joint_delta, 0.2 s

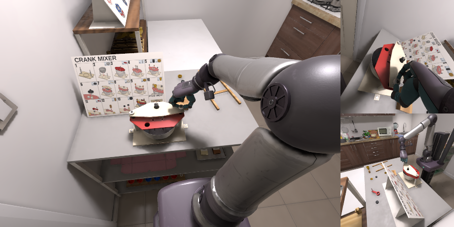R joints 28 8 19 110 39 64 -102, 426 51 148, 0 0 -100, 27 96 0, 6, tips 18 32 106, 18 61 108, 6 45 63, -10 43 56, -22 42 51. Torso joints 614. Base. Camera 16 145 633, 62 -7 -78, -11 -99 0

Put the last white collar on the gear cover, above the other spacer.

R500506500507502489492494t500503499i501494498m500500500r500500500l500500500
